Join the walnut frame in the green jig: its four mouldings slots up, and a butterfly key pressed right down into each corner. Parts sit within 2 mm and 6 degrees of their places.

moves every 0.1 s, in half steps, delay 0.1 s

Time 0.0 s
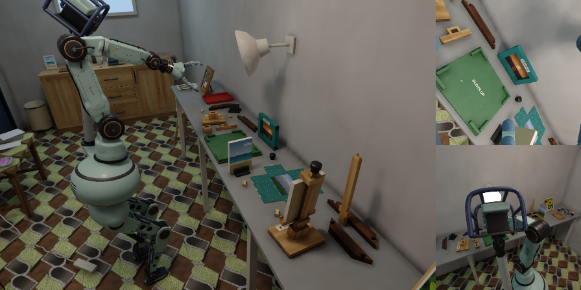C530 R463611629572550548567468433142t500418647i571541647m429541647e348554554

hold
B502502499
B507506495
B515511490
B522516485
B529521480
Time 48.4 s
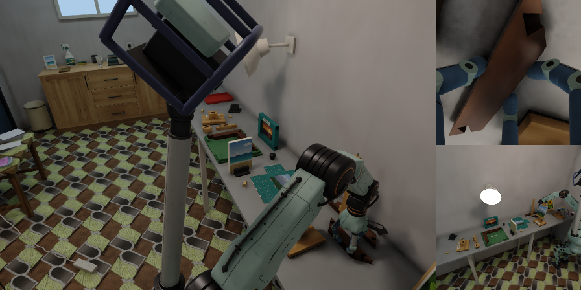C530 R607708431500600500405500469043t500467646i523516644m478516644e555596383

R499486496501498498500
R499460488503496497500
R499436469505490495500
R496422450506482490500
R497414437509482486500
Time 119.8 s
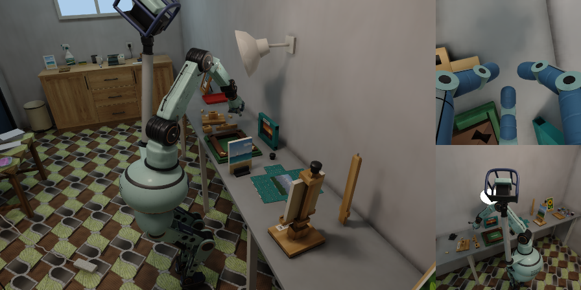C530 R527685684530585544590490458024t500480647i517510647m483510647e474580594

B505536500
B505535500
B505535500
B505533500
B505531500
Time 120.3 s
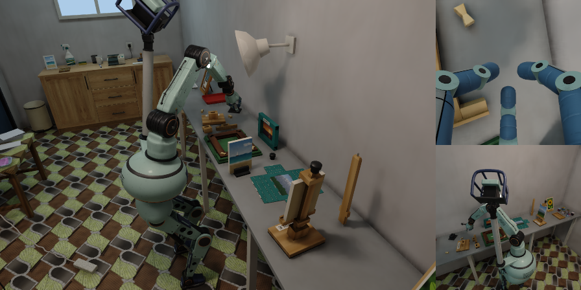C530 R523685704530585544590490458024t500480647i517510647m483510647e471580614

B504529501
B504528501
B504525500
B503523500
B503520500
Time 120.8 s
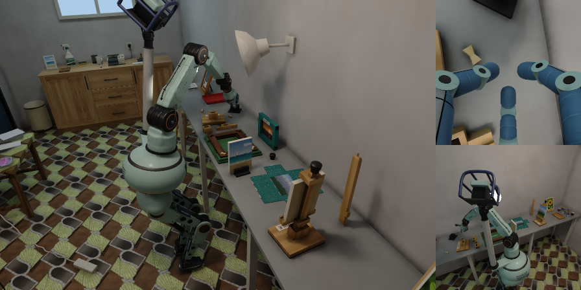C530 R520685719530585544590490458024t500480647i517510647m483510647e468580629

B502518500
B502515500
B502512500
B502509500
B501507500
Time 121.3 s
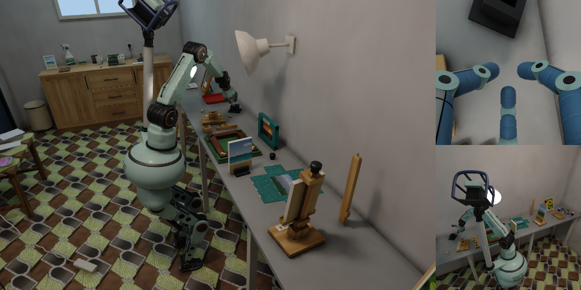C530 R519685727530585544590490458024t500480647i517510647m483510647e466580639

hold
hold
hold
hold
hold
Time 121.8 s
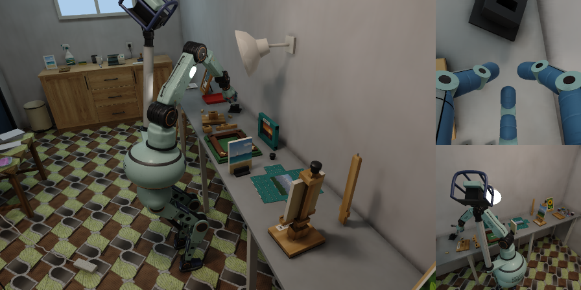C530 R519685728530585544590490458024t500480647i517510647m483510647e466580640

R494508491485498508500
R487516480471494515500
R483524473458486522500
R483528471451476526500
R492526481452460524500
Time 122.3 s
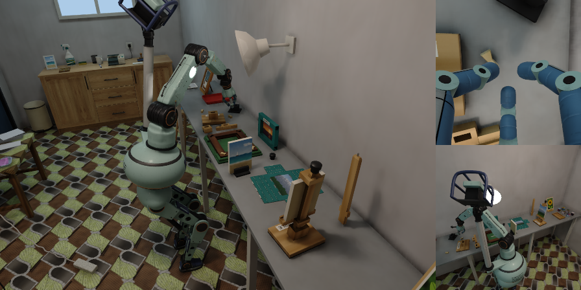C530 R515689723516596524594492468024t500480647i517510647m483510647e467584643

R503526493459448518500
R505528505472450513500
R503528514487460507500
R503518512497478503500
R501506504498492500500
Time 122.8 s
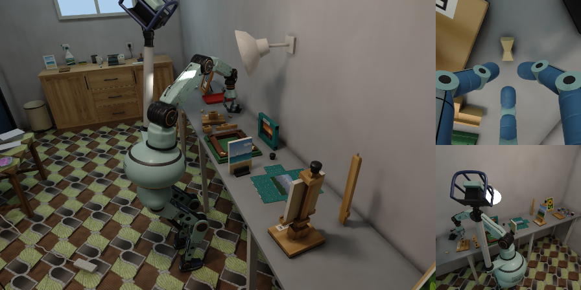C530 R515696723500600500600500509024t500480647i517510647m483510647e473600654

hold
hold
hold
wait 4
R497516503500502500500
R493534504
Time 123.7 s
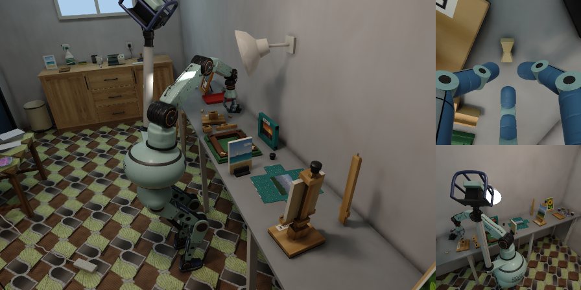C530 R515697723500600500599500511024t500480647i517510647m483510647e473602655

R495538503
R498534500
R500530500
R500526500
R500520500
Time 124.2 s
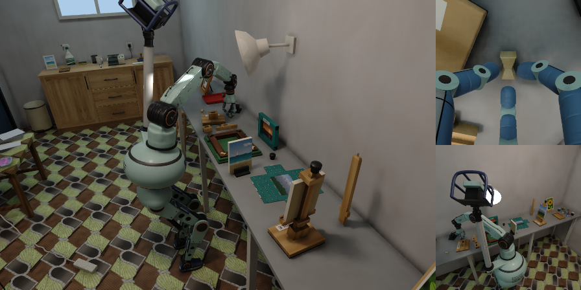C530 R514706724500600500600500510024t500480647i517510647m483510647e474606657

R500512500
R500506500
hold
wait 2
Rt500505500i495497500m505497500
hold
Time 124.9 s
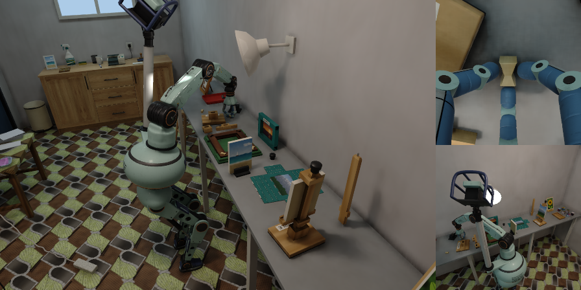C530 R514708724500600500600500510024t500480647i517510647m483510647e474608657

Rt500505500m505497500
Rt500505500i495497500m505497500
Rt500505500i495497500m505497500
Rt500501499i498499499m502499499
Rt500504497i494497496m507496496
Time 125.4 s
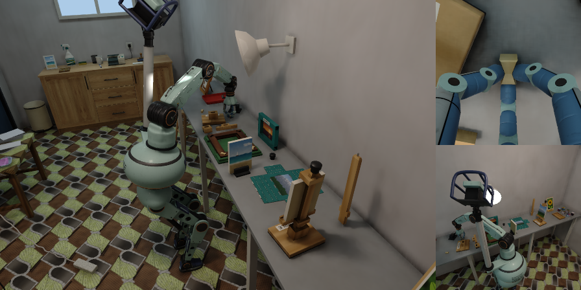C530 R514708724500600500600500510011t500487647i512507648m488507648e474607657

Rt500508495i490494493m511494493
Rt500511495i487493492m513493492
Rt500510495i488493493
hold
hold
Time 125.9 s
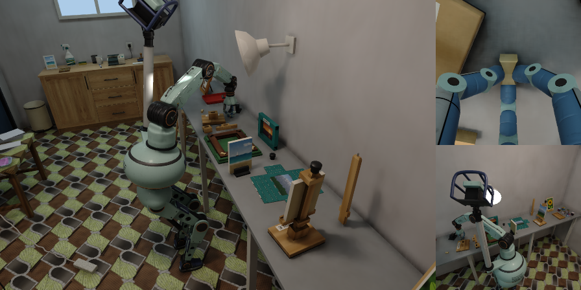C530 R514708724500600500600500510009t500488646i511506646m489506647e474608657

R503474497503500497500m512493493
R508448492509498494500
R518434479519494485500
R529434466527490477500
R533436449529488473500
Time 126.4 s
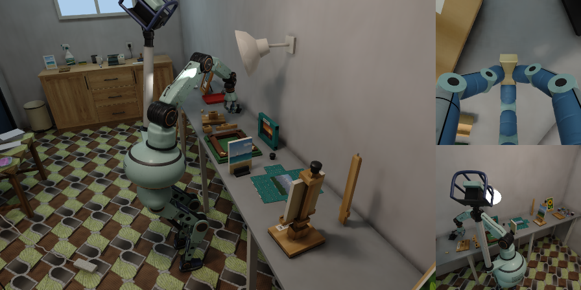C530 R517697721508599510599491512009t500488646i511506646m489506647e473597652

R532444435526484471500
R529456421520480473500
R524468408510478473500
R516482402499480480500
R510488401492480485500
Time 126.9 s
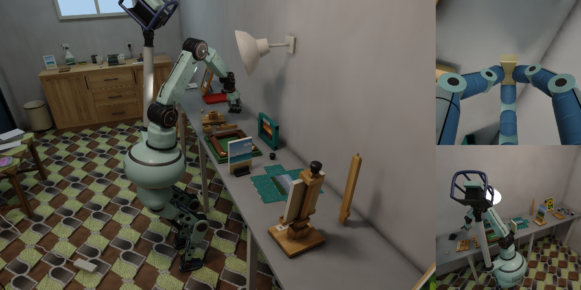C530 R526685700529591531590463525009t500488646i511506646m489506647e468575630

R505496400488482491500
R501504397483484498500
R499512400479486505500
R498520404475488514500
R498526404471492523500
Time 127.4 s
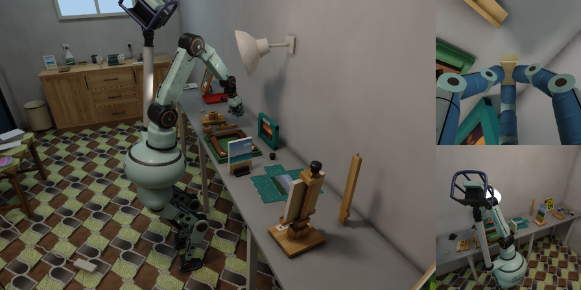C530 R526686673527593523583465544009t500488646i511506646m489506647e464567617

R497530408468494532500
R497530425471494534500
R497526445476496530500
R499516471486498520500
R498506492496500507500
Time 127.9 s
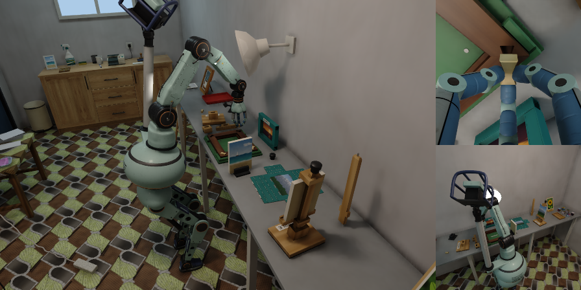C530 R525693652501600501585499553009t500488646i511506646m489506647e472571616

hold
hold
R503520503500500498500t500509496i489492493
R505538505499498496500
R505534503
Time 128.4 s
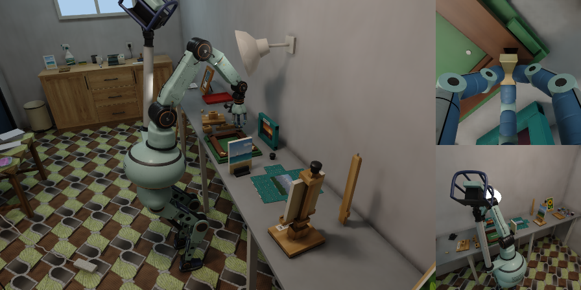C530 R525696652501600500584499554009t500488646i511506646m490506647e474572617

R502520501
R500512500
R500508500
R500506500
hold
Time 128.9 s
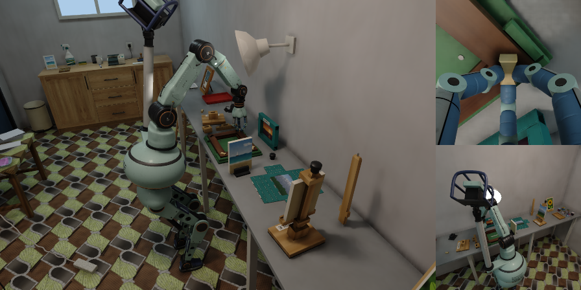C530 R526701653502600500584499554009t500487646i511506646m490506646e477575619

hold
R500500500
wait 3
Rt500506497i493495496m507495496
Rt500501499i499499499m501499499
Rt500498500i501501500m499501500
Rt500497500i502501500m498501500
R498502500i502501500m498501500
hold
R500500500
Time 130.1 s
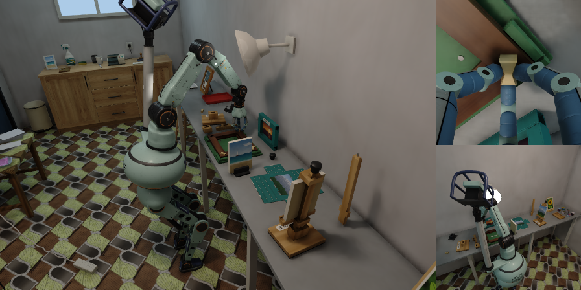C530 R525701653501600500584499554015t500484646i513507646m487507647e477575619

R500498500
R500494500
R500484500m499501500
R498478500t500505500i496498500m505497500
R493482504500502500500
R491490506500502502500t500505500i496498500
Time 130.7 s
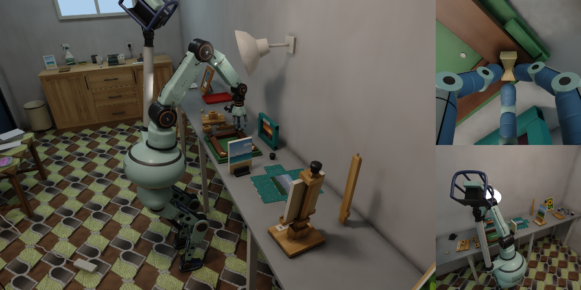C530 R525698653502600500584499554015t500485646i513507646m487508647e475574618

R493496506t500505500i496498500m505497499
R497498503t500505500i496498500m505497500
R498500500t500505500i496498500
Rt500504500i495497500m504498500
Rt500503499i497498499m504498498
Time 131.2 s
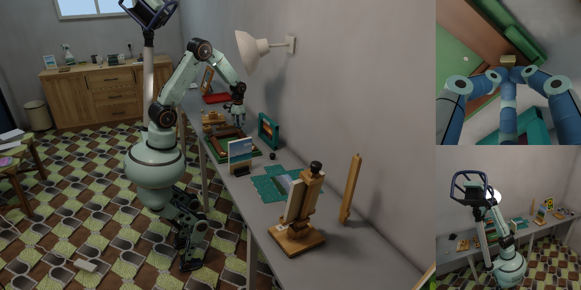C530 R523697654501600500585499553001t500492647i508505647m493504648e474573618

R500500500t500505497i494496496m507496496
Rt500506497i494496496m508495496
hold
R500502500i494497497m507496496
R500508500
R500514500499500502500
R500516500
